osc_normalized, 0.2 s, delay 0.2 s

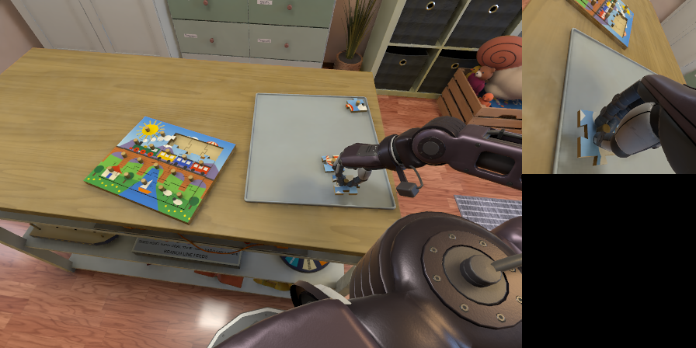R 259 -374 62, 0 0 -100, 92 39 0, 5, tips 12 29 104, 20 46 106, 5 48 105, -8 34 52, -18 34 46. Base. Head -34 55. Camera 109 -44 533, 47 -32 -82, -57 -82 0

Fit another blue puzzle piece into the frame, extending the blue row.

[0.122, 0.084, 0.045, 0.001, -0.003, -0.034, 1.00, 0.000, 0.000, 0.000, 0.000, 0.000, 0.000, 0.000, 0.000, 0.000, 0.000, 0.000, 0.000, 0.000, 0.000, 0.000, 0.000, 0.000, 0.000, 0.000, 0.000]
